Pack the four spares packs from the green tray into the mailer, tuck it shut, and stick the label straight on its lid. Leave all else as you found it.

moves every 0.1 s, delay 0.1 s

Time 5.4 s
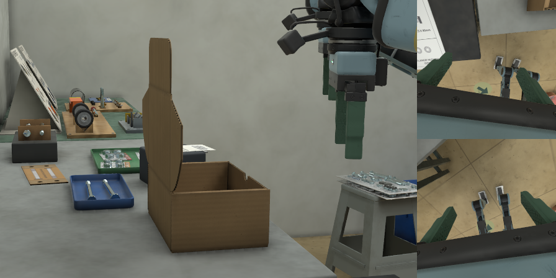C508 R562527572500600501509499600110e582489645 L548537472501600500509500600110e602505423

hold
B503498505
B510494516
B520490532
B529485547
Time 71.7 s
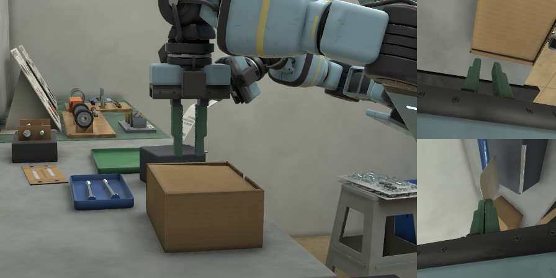C508 R501535611433548443546587520000e594527692 L494542491500600500598500519020e564502460

R501492449500504500500
R501498446499504500500
R501501445499503500500
R502501445500503500500
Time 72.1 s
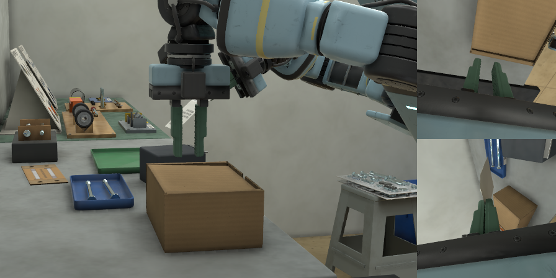C508 R502529591431548447547587518000e577519687 L494543490500600500598500519020e564502460

R502500445500504500500
R502500445499504500500
R501501445499504500500e454483450
R501501446500503500500e459484445
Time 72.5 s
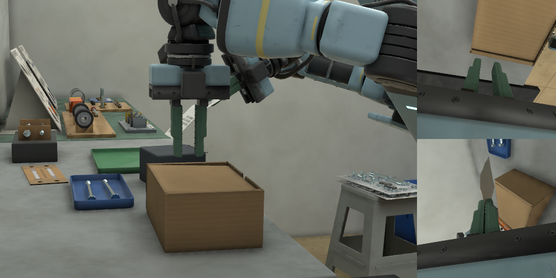C508 R502530567428548450548587515000e555511671 L494543490500600500598500519020e564502460

R502500446500503500500e465484443
R503500446499504500500e470486441
R502501446500504500500e475489439
R502502447500503500500e481493439
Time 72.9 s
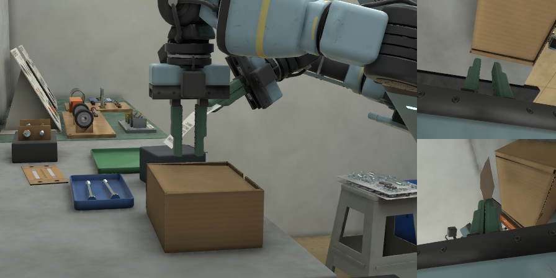C508 R503530540425548455549587512000e538504646 L494543490500600500598500519020e564502460

R502506449500503500500e486496442
R502511456500503500500
R501508474
R500503492
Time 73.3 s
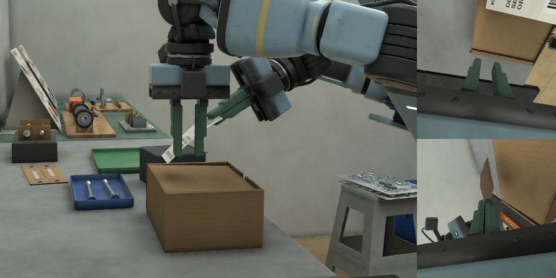C508 R504533519423549458549586510000e532502620 L494543490500600500598500519020e564502460

hold
hold
R500509501500499500500 L497502512500500500495
R501518501 L494504525500500500490
